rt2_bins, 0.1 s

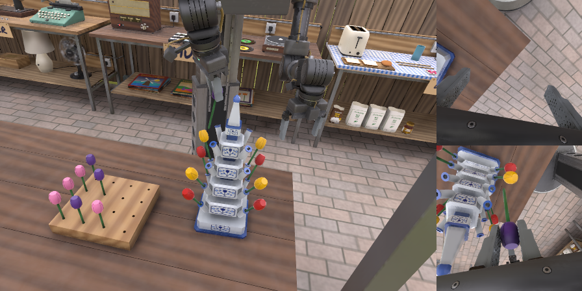R 443 -168 387, -10 27 -96, -99 -13 6, 25. L 440 125 222, 0 0 -100, 0 100 0, 110. Camera 1062 -361 691, -76 26 -59, 27 96 7

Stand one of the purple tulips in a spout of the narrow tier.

0 131 146 132 121 124 129 208 128 128 128 128 128 128 0
